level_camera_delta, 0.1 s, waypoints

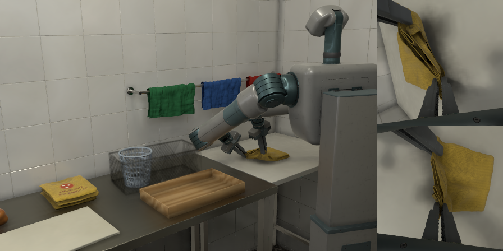R 403 635 1964, 23 94 26, 76 -34 55, 6. L 312 687 2067, 62 67 41, -55 74 -39, 8. Base. Camera 710, -1 24 97, 100 2 0

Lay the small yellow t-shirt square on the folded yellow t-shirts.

R500497500498500502501 L504490503493500510499 B500500500
